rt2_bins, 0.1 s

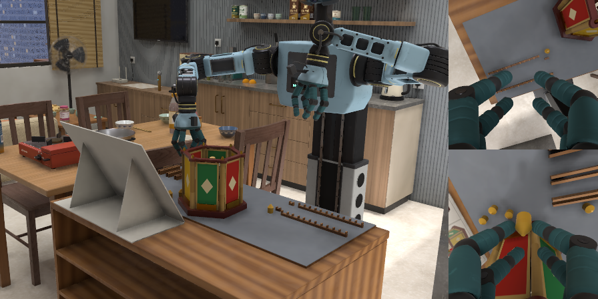R 472 -234 149, 9 11 -99, -98 21 -6, 17, tips 18 -16 131, 19 17 131, -19 26 131, -19 -6 131. L 409 186 333, 16 -6 -98, -35 -94 0, 24, tips 19 20 131, 19 -20 131, -19 -20 131, -19 20 131. Base. Camera 1582 962 590, -71 -66 -25, -68 73 2

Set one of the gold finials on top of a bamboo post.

0 128 126 143 121 130 126 255 128 131 127 128 125 126 128 124 126 128 132 125 128 128 128 128 128 128 201 128 128 128 128 128 128 128 128 128 128 128 128 128 128 128
